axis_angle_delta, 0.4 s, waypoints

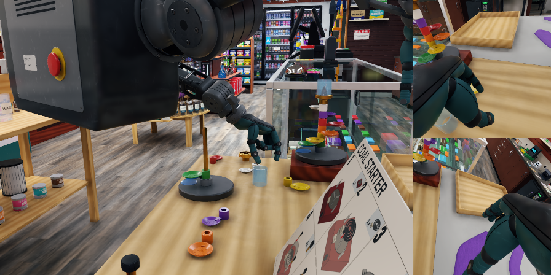R 404 -399 339, 0 0 -100, 100 0 0, 96, tips 15 -12 123, 21 106 124, 4 106 125, -13 107 122. L 496 -18 120, -18 -40 -90, -91 41 0, 27, tips 15 -18 125, 15 -76 126, 6 -44 74, -10 -41 66. Base. Camera -326 -595 437, 69 68 -25, 70 -71 -2

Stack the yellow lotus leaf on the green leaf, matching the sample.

right position: 0.0 0.0 0.1
left position: 4.3 1.4 -1.0; rotation: 0.01 0.00 1.00 26.9; gripper: 2.7; thumb: 0.0 0.0 0.0; index: 0.0 0.0 0.0; middle: 0.0 0.0 0.0; ring: 0.0 0.0 0.0
base: 0.0 0.0 0.0
